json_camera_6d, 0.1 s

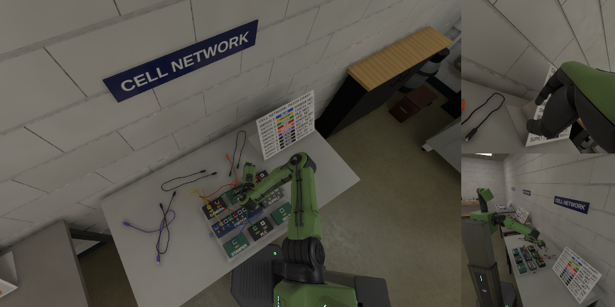R 91 83 1158, 12 -16 98, 5 -99 -16, 16, tips 15 25 124, 15 68 125, 7 44 74, -10 40 66. Base. Camera 2116, 2 -42 -91
{"arm": {"position": [0.091, 0.083, 1.158], "rotation": [-0.992, -0.068, 0.106, 0.050, -0.985, -0.163], "gripper": 0.016, "thumb": [0.015, 0.025, 0.124], "index": [0.015, 0.068, 0.125], "middle": [0.007, 0.044, 0.074], "ring": [-0.010, 0.040, 0.066]}, "base": [0.000, 0.000, 0.000]}

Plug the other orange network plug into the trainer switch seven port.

{"arm": {"position": [0.072, 0.064, 1.160], "rotation": [-0.980, -0.198, 0.033, 0.189, -0.966, -0.176], "gripper": 0.016, "thumb": [0.015, 0.025, 0.124], "index": [0.015, 0.068, 0.125], "middle": [0.007, 0.044, 0.074], "ring": [-0.010, 0.040, 0.066]}, "base": [0.000, 0.000, 0.000]}
